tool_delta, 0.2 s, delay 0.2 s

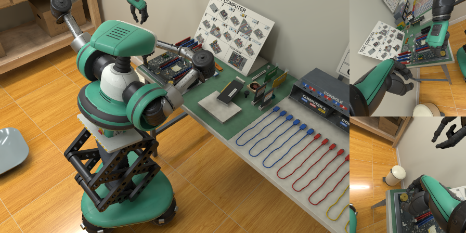R -165 1063 1376, 2 100 -1, -10 1 100, 19, tips 15 23 124, 15 71 126, 7 43 72, -10 40 63, -21 39 57. L -199 939 1565, 1 100 1, -94 1 34, 13, tips 15 -33 125, 24 -61 126, 7 -61 126, -10 -41 66, -21 -39 59. Base. Camera 1964, -1 74 67, 100 1 0

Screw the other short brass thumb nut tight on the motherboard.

R497501500499500406501t500501500i501500500m500500503r500500502l501501502 L500500500500500500501t500500500i500500500m500501500r500500500l500500500 B500500500
